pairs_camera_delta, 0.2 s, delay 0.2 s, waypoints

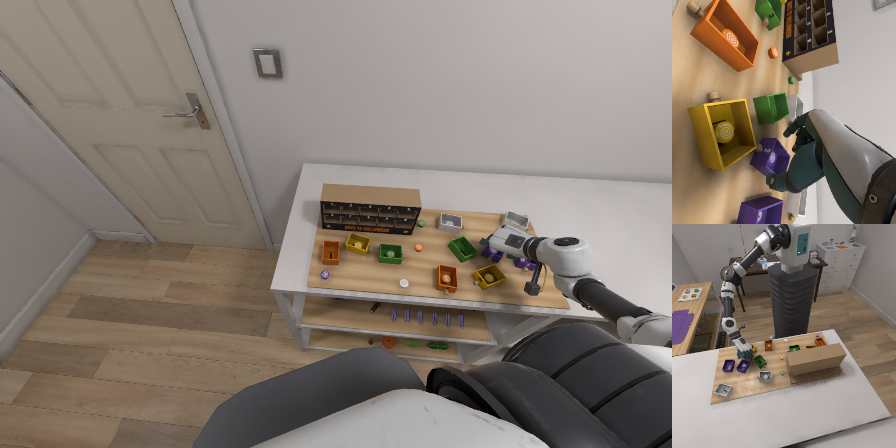R 493 78 809, 32 23 92, -78 -48 39, 42, tips 15 7 124, 15 86 125, 6 43 74, -10 40 66, -21 39 59. Base. Camera 745, 0 -62 -78

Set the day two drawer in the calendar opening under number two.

position x=+3 y=+11 z=+16 rotation rx=+0.0 ry=-1.3 rz=-1.5 grip=-1 thumb thumb_x=+0 thumb_y=+0 thumb_z=+0 index index_x=+0 index_y=+0 index_z=+0 middle middle_x=+0 middle_y=+0 middle_z=-1 ring ring_x=+0 ring_y=+1 ring_z=+0 little little_x=+0 little_y=+1 little_z=+0 | base forward=+0 left=-1 turn_left=+0.0
